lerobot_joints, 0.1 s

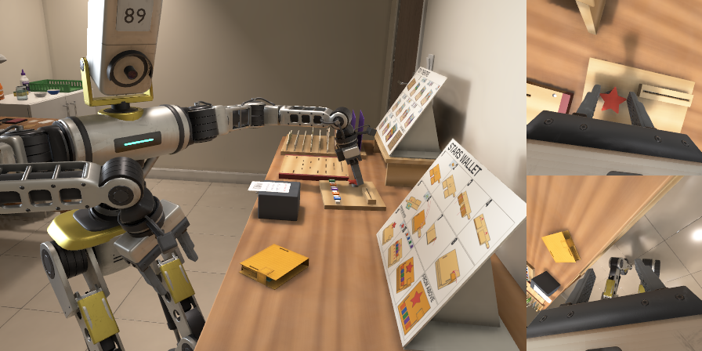R joints 100 50 -97 109 -68 69 -129, 412 -114 97, -4 42 -91, 7 -90 -42, 70. L joints 102 111 -100 88 -101 73 -160, 274 684 44, 26 23 -94, 67 -75 0, 48. Torso joints 282. Base. Camera 990 -481 505, -67 67 -32, 71 71 1
{"right_j1.pos": 100.3, "right_j2.pos": 50.1, "right_j3.pos": -96.9, "right_j4.pos": 109.4, "right_j5.pos": -68.0, "right_j6.pos": 69.0, "right_j7.pos": -129.0, "right_grip.pos": 64, "left_j1.pos": 102.4, "left_j2.pos": 111.2, "left_j3.pos": -99.6, "left_j4.pos": 88.1, "left_j5.pos": -101.2, "left_j6.pos": 72.9, "left_j7.pos": -160.1, "left_grip.pos": 44, "t1.pos": 281.5, "forward.pos": 0.0, "left.pos": 0.0, "turn_left.pos": 0.0}

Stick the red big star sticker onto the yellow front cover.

{"right_j1.pos": 100.2, "right_j2.pos": 50.1, "right_j3.pos": -96.9, "right_j4.pos": 109.3, "right_j5.pos": -68.1, "right_j6.pos": 68.9, "right_j7.pos": -129.0, "right_grip.pos": 64, "left_j1.pos": 103.7, "left_j2.pos": 111.7, "left_j3.pos": -97.8, "left_j4.pos": 95.6, "left_j5.pos": -102.5, "left_j6.pos": 77.0, "left_j7.pos": -156.1, "left_grip.pos": 32, "t1.pos": 282.2, "forward.pos": 0.0, "left.pos": 0.0, "turn_left.pos": 0.0}
